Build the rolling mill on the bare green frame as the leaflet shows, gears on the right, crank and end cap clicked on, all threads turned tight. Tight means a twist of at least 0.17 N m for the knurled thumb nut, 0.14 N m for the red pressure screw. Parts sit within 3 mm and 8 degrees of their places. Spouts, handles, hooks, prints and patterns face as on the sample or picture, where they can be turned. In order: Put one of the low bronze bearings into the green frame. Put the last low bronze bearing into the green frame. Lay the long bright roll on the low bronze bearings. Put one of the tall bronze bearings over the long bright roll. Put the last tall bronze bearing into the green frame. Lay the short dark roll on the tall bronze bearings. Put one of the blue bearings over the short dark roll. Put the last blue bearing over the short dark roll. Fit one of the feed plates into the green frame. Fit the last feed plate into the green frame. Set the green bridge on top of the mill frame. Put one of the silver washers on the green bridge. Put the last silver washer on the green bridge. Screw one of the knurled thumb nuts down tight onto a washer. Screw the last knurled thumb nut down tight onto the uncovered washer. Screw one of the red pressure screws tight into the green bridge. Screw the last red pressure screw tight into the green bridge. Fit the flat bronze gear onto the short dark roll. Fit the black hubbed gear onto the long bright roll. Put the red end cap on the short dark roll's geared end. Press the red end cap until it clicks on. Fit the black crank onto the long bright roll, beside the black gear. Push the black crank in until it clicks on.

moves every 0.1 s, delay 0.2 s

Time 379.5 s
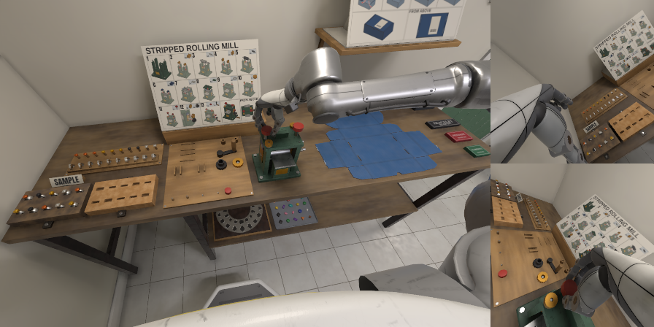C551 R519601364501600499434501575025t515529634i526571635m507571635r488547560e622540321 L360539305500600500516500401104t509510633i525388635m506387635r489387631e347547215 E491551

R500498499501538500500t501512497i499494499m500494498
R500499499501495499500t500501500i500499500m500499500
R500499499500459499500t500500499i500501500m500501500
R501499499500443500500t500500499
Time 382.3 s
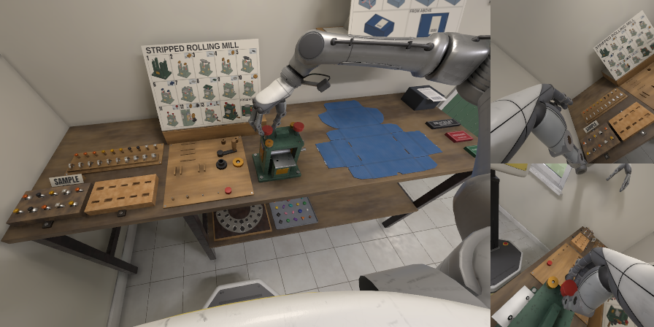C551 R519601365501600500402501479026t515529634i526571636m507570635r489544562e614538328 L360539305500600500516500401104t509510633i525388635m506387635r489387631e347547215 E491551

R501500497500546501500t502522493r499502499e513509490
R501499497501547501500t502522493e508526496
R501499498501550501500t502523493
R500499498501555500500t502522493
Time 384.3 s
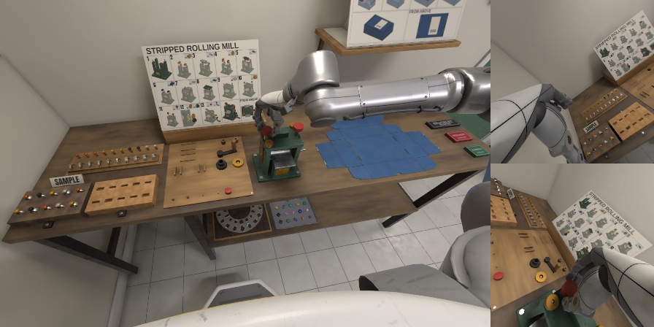C551 R519602364501600500426501567030t515527634i526573636m507573636r488547560e622544322 L360539305500600500516500401104t509510633i525388635m506387635r489387631e347547215 E491551

R501498501499453501500t500498500m499505499r501497507e486493511
R501498500499451500500m499502500r501497507
R501499498499446500500t500501500r500499506
R500499497499442500500t501504500i500495499m500497500r500500504
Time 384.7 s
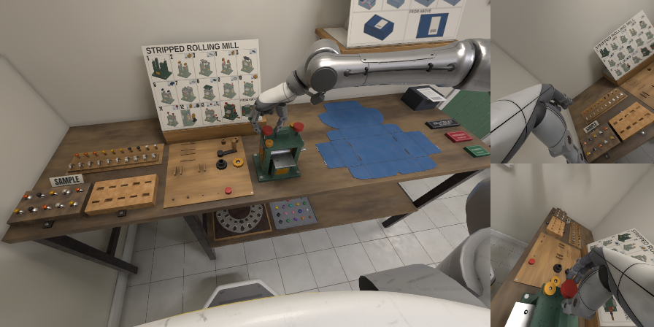C551 R520601365501600501400501506038t514523634i526577636m507578635r489544566e621535322 L360539305500600500516500401104t509510633i525388635m506387635r489387631e347547216 E491551

R500498497499440500500t501505500i500493500m500495500
R500499497499440499500t501505500i500494500m500495500e449515531
R500499497499441499500t501504500i499500500m500495500r500500501
R501499498499441498500t500499500i500501499m500495500
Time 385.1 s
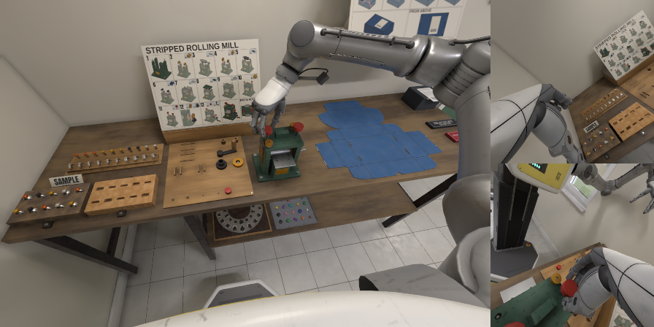C551 R519601364499600502426500432030t515527634i526573636m506574635r489543571e608543331 L360539305500600500516500401104t509510633i525388635m506387635r489387631e347547215 E491551

R502500498499440498500m500494500e447501520
R501499498499461498500t501511498i500493499m500496498r500500499e463486512
R502499498500504498500t502523494i498487497m500491495r500500497
R503499499500541498500t503528491i498485496m500489494
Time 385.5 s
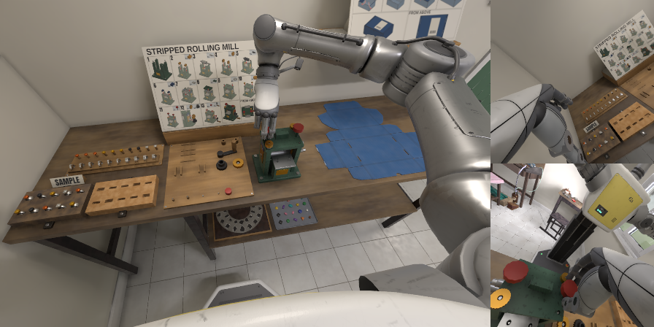C551 R519602364498600501489500401030t515526634i526574635m506571636r489543572e589546340 L360540305500600500516500401104t509510633i525388635m506387635r489387631e348548215 E491551

R504499499500557499500t502524493i498488497m500491497r500500497
R504498498500559500500t502526491i498487496m500490496r500500497
R503499498500559501500t503529489i498485495m500489495r500500497
R503499498500559501500t503530489i498484495m500488495r500500497e545487473
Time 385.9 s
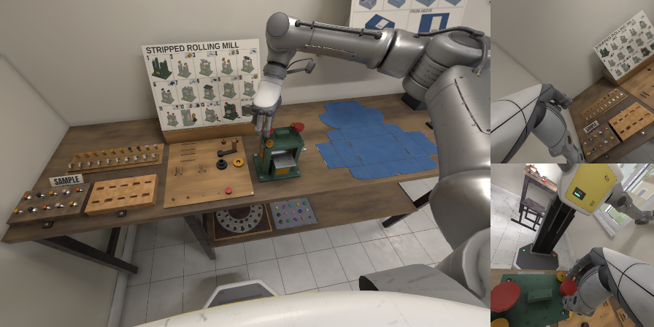C551 R519601364501600501447501415025t515529634i526571635m507569635r489543568e596542338 L360539304500600500516500401104t509510633i525388635m506387635r489387631e348547215 E491551

R503499498500560501500t503530489i497484495r500501497
R502499497500557501500t503530489m499488495r500501497
R502499497500552501500t503530489r500501497
R501499497500548501500t503530489
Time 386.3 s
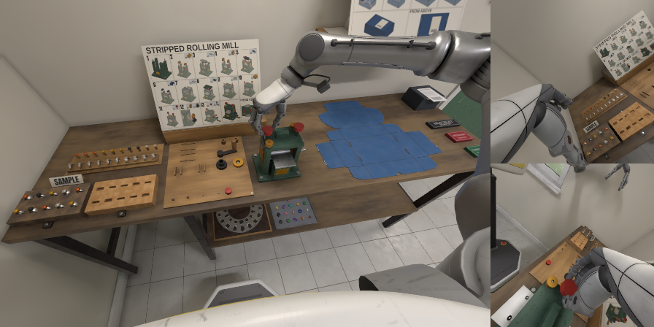C551 R520601365501600500402501481024t515530634i526571635m507569635r489544564e614537327 L360539304500600500516500401104t509510633i525388635m506387635r489387631e348547215 E491551

R500499496500546500500t503530489r500501498e515511490
R500499496501547500500t503530489e509528497
R500499497501551501500t502530489r500502499e501531504
R500499497501556501500t502530489
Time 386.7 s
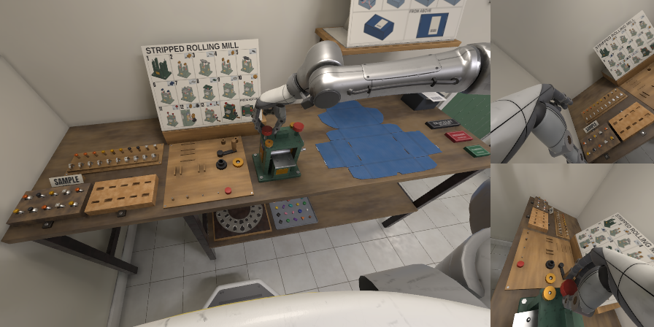C551 R520601365501600499408502539025t515530634i526572635m506569635r489545561e622534320 L360539305500600500516500401104t509510633i525388635m506387635r489387631e347547215 E491551

R499499498501558500500t502530489
R499499498501559500500t502529489
R499498499501539500500t501517496i499490498m500494498
R498498499501496499500t500502500i500499500m500499500
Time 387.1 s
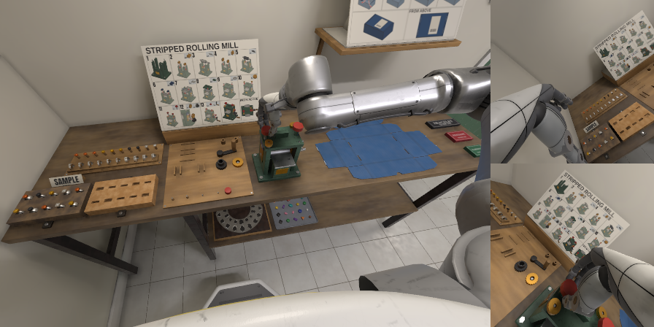C551 R520601364500600499469501595024t515530634i526572635m506569634r489547560e618544325 L360539305500600500516500401104t509510633i525388635m506387635r489387631e347547215 E491551

R499499499501460499500t500500499i500501500m500501500e526492482
R500499498500444500500t500501500i500502500m500501500
R501499498500444501500t501513498i499494499m501496499r500497510
R500500499500447501500t502524494i498486497m501489496r500497508e512475487
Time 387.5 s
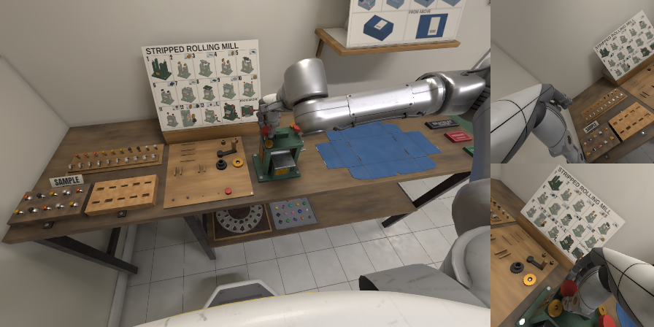C551 R520603364501600500457501590029t515527634i526573636m506571635r489547560e617547326 L360541305500600500516500401104t509510633i525388635m506387635r489387631e347549215 E491551

R500499500500450501500t504533488i497482494m500483493r500499502
R500499500499453501500t503532488
R500499500500455501500t503532488e486495511
R500499499500453500500t503532488i498484495r500501497e483518517
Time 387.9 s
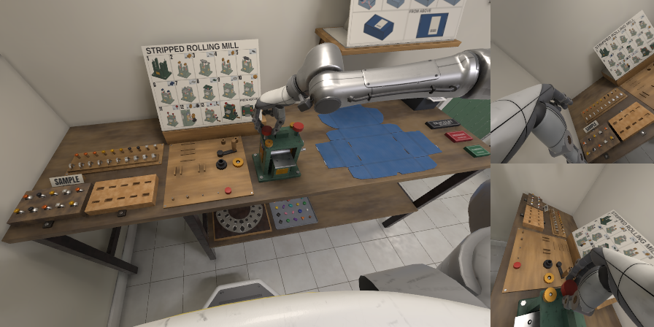C551 R520601365501600500407501538025t515530634i525571635m506570635r489544566e623536320 L360539305500600500516500401104t509510633i525388635m506387635r489387631e347547216 E491551

R501499499500448500500t503532488
R500499498499463501500t503532488r500501497
R500499499499505500500t503532489
R501499499500539499500t503532489r500501498
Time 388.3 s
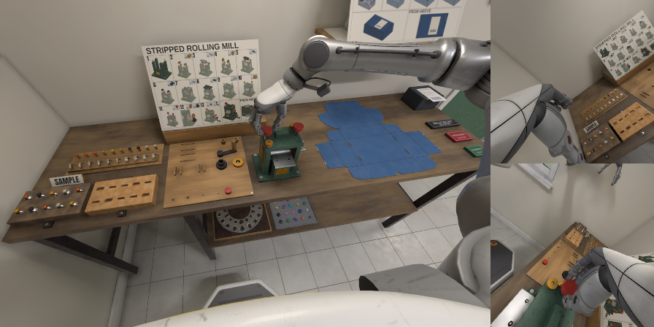C551 R519601365500600501404500473025t515530634i526571635m506570635r489545562e616539326 L360539305500600500516500401104t509510633i525388635m506387635r489387631e347547215 E491551

R502499498500549499500t503532488
R501499498500548500500t503532488e517500486
R500500498500549501500t503532488e511522492
R500499498501552501500t503532488e507536498
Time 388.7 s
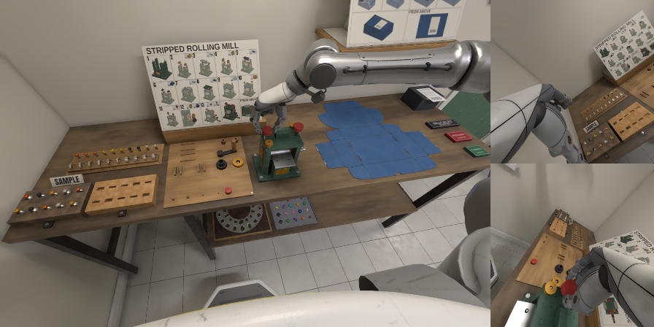C551 R520601365501600500402501519025t515530634i526571636m506570635r489547560e620537323 L360539305500600500516500401104t509510633i525388635m506387635r489387631e347547216 E491551

R500499498501555501500t503532488
R500499499502557500500t503532488
R500499499502558500500t503532488e467519526
R500499500501558500500t503532488
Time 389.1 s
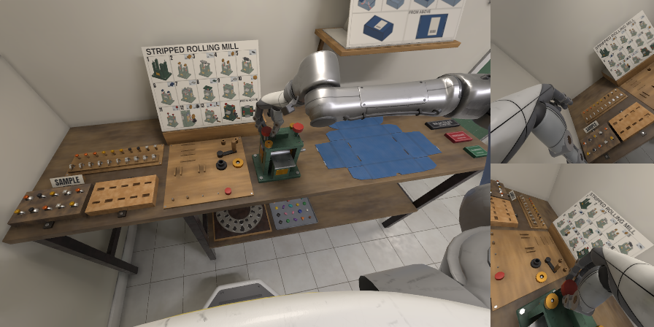C551 R519602364500600499439501579024t515530634i526571636m506570635r489547560e622547321 L360540305500600500516500401104t509510633i525388635m506387635r489387631e347548215 E491551

R500498500501543500500t503532488
R500498500501521499500t503532488
R501498500501506499500t503532488
Rt503532488
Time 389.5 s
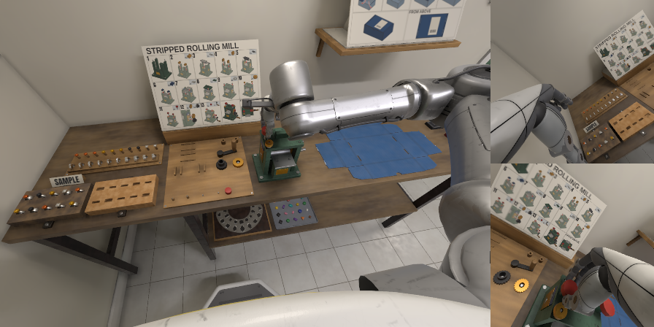C551 R520602364500600499501501600025t515530634i526571636m506570635r489547560e610553331 L360540305500600500516500401104t509510633i525388635m506387635r489387631e348547215 E491551

Rt502529490i498485495m500486494
R501499500501485500500t501513497i499493499m500493498
R500499500500464501500t500499500i499500500m500500501
R501499499500449501500i500501500m500501500e538487474
